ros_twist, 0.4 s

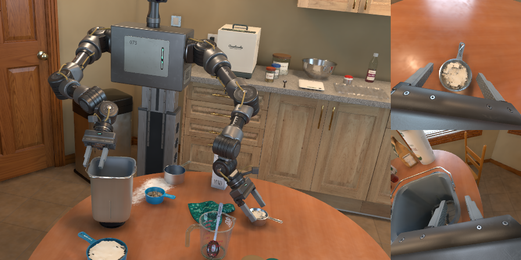R 732 30 209, 78 10 -62, 13 -99 1, 43. L 569 605 45, 16 69 -71, 98 -22 0, 103. Camera 1870 606 868, -91 -18 -38, -23 97 8

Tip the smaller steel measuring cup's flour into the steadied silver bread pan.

right_twist: {linear: {x: 0.012, y: 0.002, z: -0.010}, angular: {x: 0.00, y: 0.00, z: 0.00}}
right_gripper: {position: 0.043}
left_twist: {linear: {x: 0.005, y: 0.019, z: -0.044}, angular: {x: 0.00, y: 0.00, z: 0.00}}
left_gripper: {position: 0.103}
